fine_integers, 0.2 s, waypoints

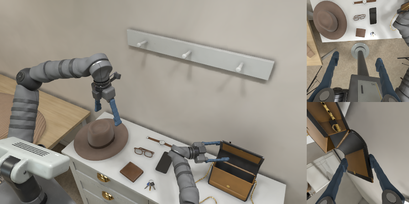R 814 -264 238, 79 -60 -15, 61 71 35, 72. L 425 143 506, 0 0 -100, 0 -100 0, 124. Camera -10 -525 1201, 58 52 -63, 67 -74 0
81391,-26357,23785,8368,15091,-2165,7162,42476,14300,50603,31392,22,-4,12400

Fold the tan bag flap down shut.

77954,-25951,23423,11477,12720,1077,6859,42470,14337,50603,31402,32,6,12400
